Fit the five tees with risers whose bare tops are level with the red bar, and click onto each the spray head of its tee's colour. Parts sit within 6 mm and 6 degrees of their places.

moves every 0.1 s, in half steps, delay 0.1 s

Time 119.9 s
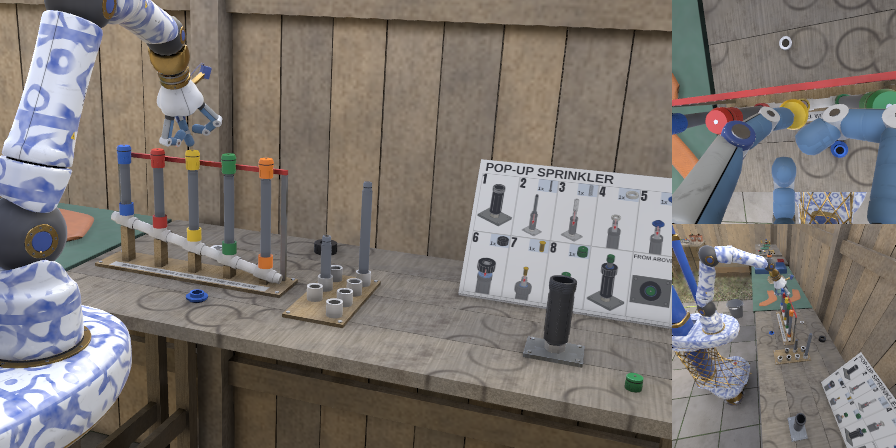C517 R424570634506586550554539425009t500500646i516510609m484509608e409501523

R501524498
R498530499e511504506
R500536500
R503532500t500501501
Rt500501501
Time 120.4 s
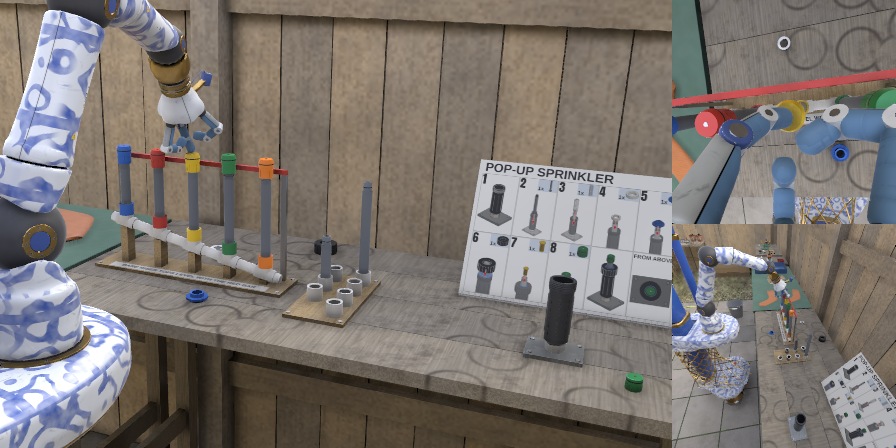C517 R424573633507585551554540426009t500500646i516510609m484509608e410501523

hold
Rt500502501
hold
hold
R500510503
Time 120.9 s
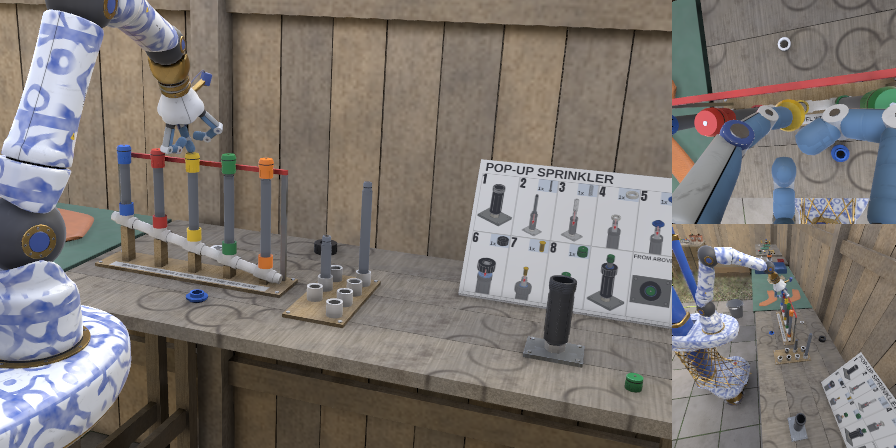C517 R424573633507585552554541426009t500500647i516510609m484509608e410501523

R504492501
R522480497497502500500
R542474485
R564484476500504500500t500499500
R575496475498506499500
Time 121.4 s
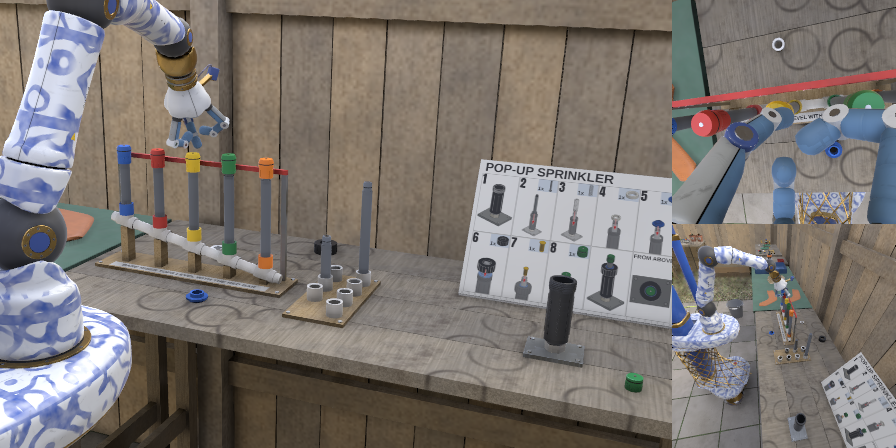C517 R428570632507586550553539425010t500501647i516510609m484509608e410501522

R565502477
R546506483500502500500
R525510491
R511514496500502500500
R504520498
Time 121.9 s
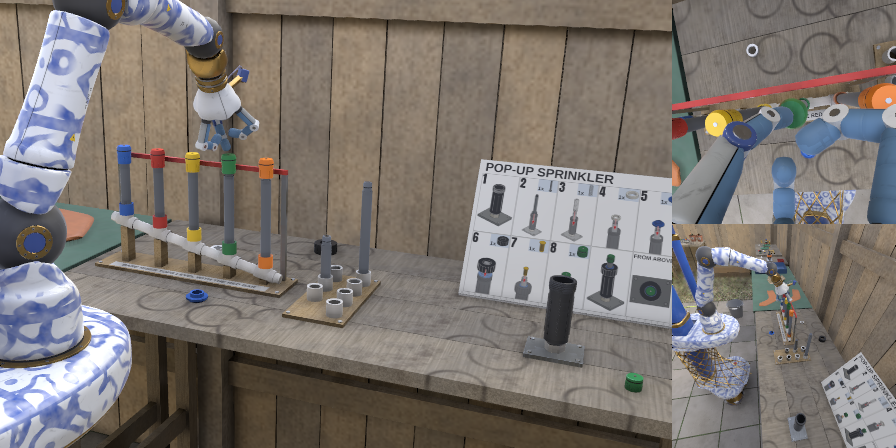C517 R444570627509587549550539423009t500500647i516510609m484509608e413501520

R500524500
R500534500
R502540501t500501499
R502536501
hold
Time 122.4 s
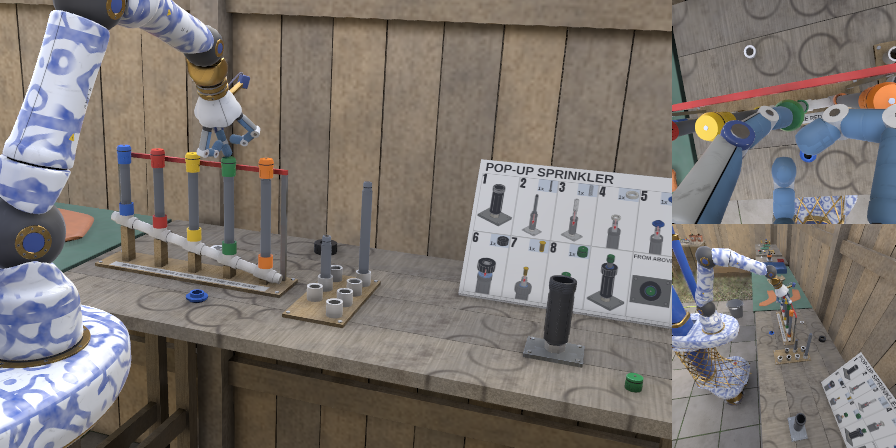C517 R445573626510586551550540423009t500500646i516510609m484509608e414501520

R500532503
Rt500502500
Rt500502501
hold
hold
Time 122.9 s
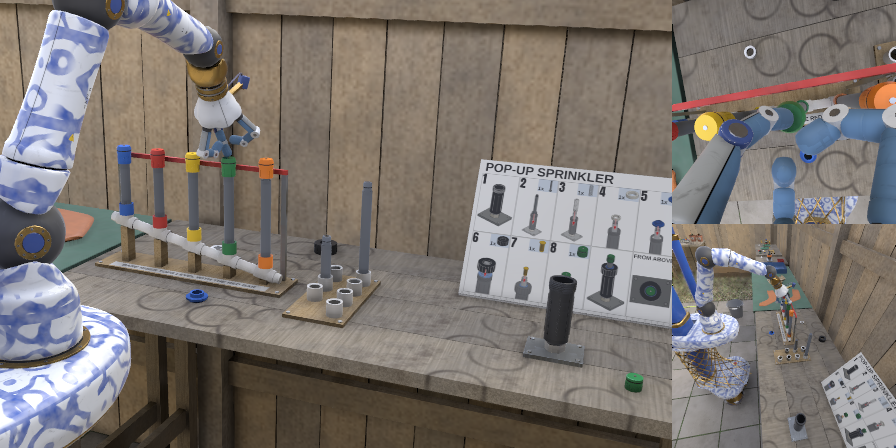C517 R444573626510585551550540423009t500501645i516510609m484509608e413501520

R502516501
R502496501
R517482498t500500501
R534474488500502500500
R556480480500504500500t500499500e520502490
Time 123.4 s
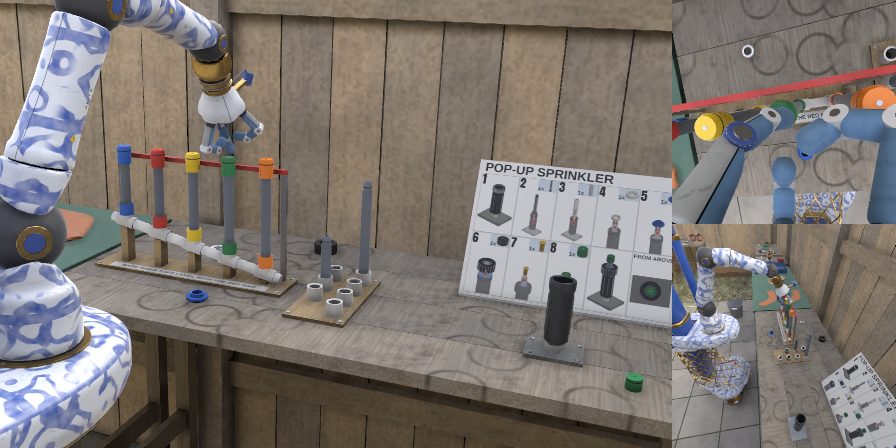C517 R447570626509586549550539422010t500501647i516510609m484509608e414501520

R572492475500504500500
R571502474500504500500
R553506480500504500500
R531510489
R515514497
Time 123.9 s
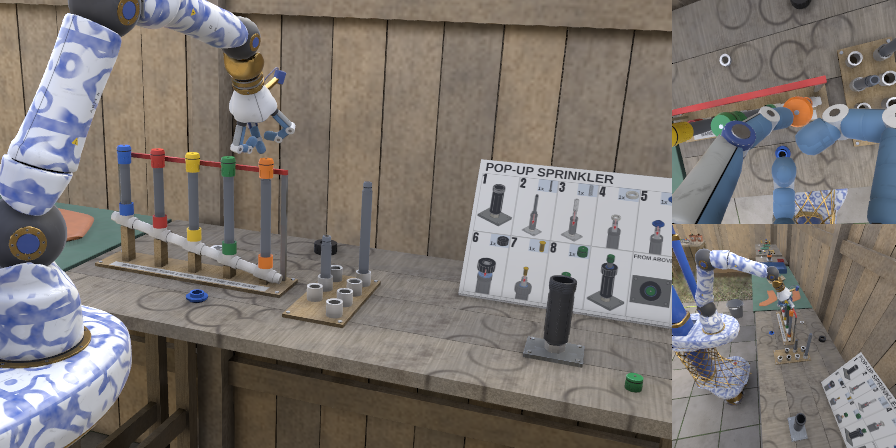C517 R463569620511586549547539421009t500500647i516510609m484509608e419502518

R504518498
R501522498
R500528497
R500536500
R500532500
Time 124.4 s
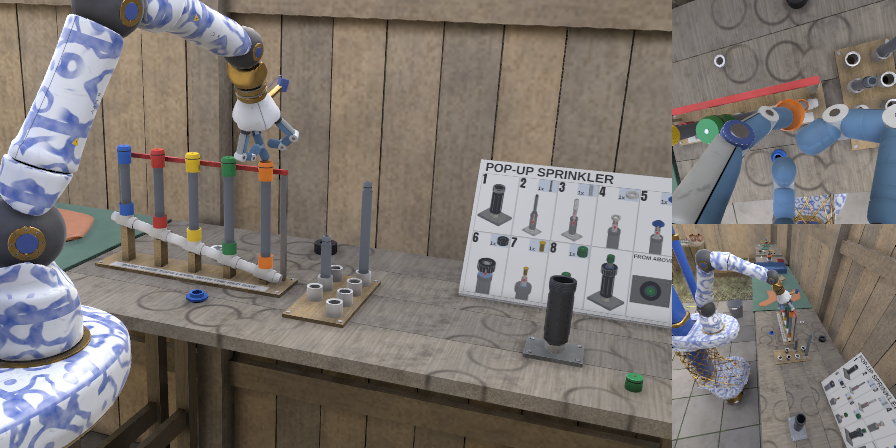C517 R464573619511586550547540421009t500500646i516510609m484509608e420502518

hold
hold
hold
hold
Rt500501501
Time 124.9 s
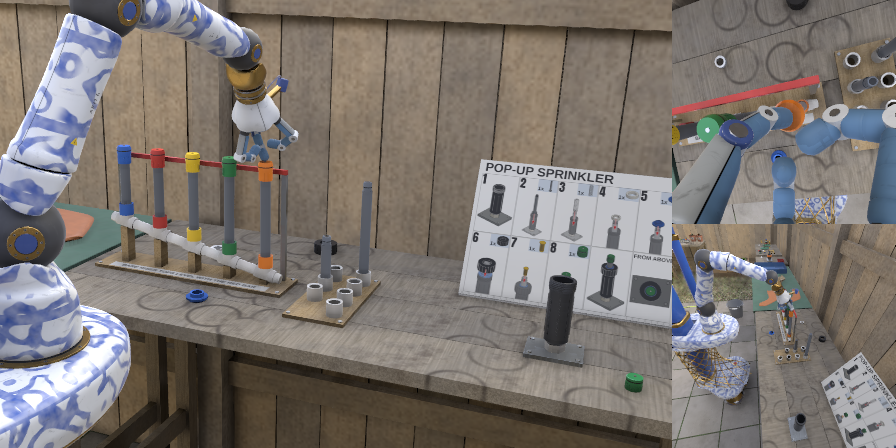C517 R464573619512585551547540421009t500500646i516510609m484509608e420502518

hold
hold
Rt500501502
R500526503
R500506503
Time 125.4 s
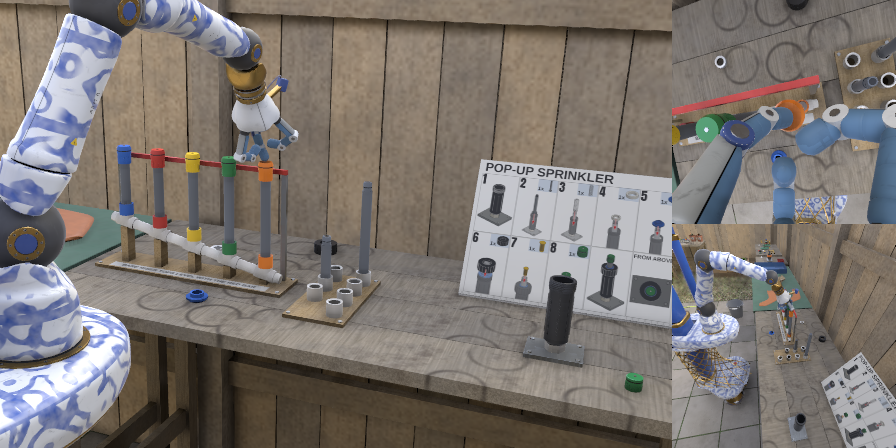C517 R464573619512585551547540421009t500500647i516510609m484509608e420502518

R501490498
R495482486t500499501
R487476465t500500499
R478474437
R471472417t500500499
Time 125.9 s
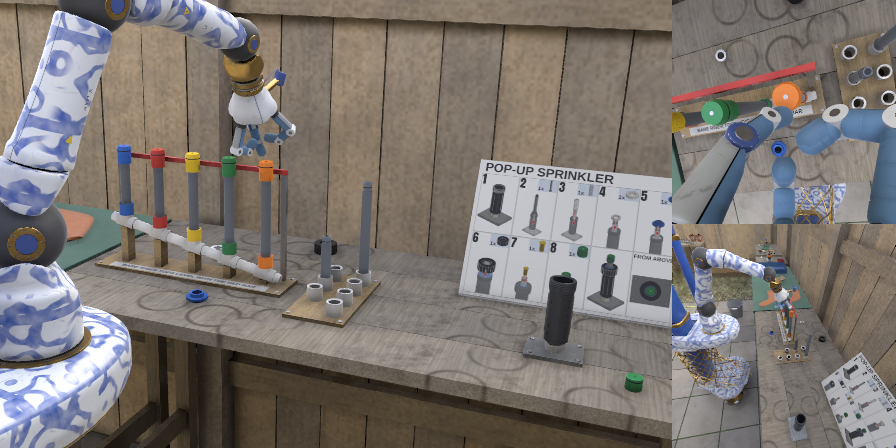C517 R463569614511586549547539421009t500500648i516510609m484509608e416501515

R467472412
R470478424
R480486447
R489492469
R495496486
